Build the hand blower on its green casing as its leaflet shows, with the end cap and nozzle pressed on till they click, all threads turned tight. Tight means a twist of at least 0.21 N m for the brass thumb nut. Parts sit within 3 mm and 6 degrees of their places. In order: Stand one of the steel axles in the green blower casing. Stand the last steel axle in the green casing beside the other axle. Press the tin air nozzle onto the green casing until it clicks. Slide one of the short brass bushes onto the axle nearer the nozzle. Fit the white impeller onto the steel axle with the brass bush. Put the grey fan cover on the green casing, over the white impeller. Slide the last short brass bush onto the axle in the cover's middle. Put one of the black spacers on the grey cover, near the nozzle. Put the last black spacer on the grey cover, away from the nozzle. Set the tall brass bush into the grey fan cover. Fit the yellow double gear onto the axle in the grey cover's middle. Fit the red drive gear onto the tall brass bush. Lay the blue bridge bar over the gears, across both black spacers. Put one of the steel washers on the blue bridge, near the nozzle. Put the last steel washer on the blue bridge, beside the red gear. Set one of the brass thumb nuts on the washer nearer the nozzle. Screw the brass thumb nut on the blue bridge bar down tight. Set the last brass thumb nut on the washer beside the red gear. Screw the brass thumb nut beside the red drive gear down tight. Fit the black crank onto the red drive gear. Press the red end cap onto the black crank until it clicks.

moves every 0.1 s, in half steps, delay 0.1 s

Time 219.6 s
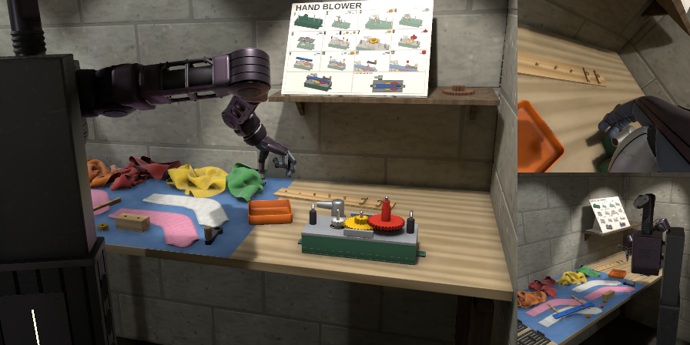C517 R505613591503600500597497525058t512504605i520575605m506574605r492533556l482533550e491537525

B456541542
B455542543
B457540540
B462536536
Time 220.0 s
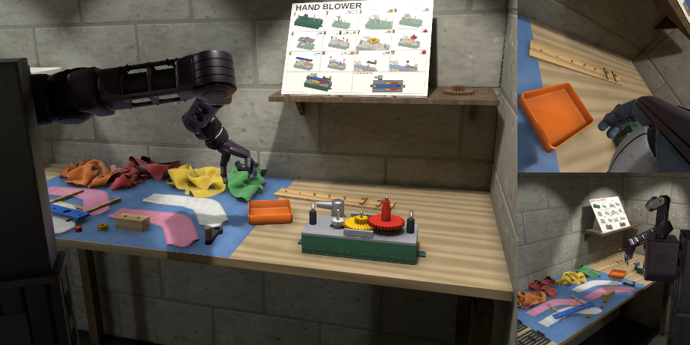C517 R480613585503600500593497537058t512504605i520575605m506574605r492533556l482533550e474537518

B469529529
B476522522
B486513513
hold
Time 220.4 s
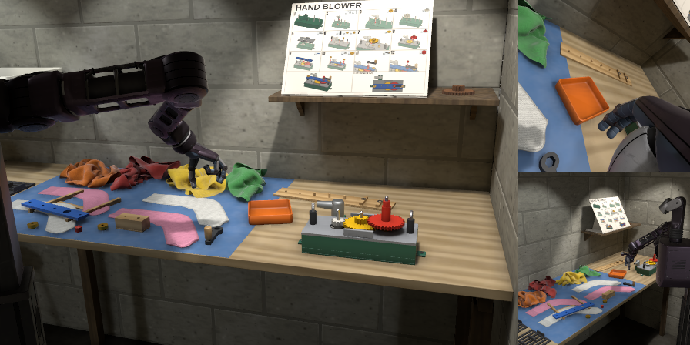C517 R462613578503600501589497546058t512504605i520575605m506574605r492533556l482533550e462538511

hold
hold
hold
hold
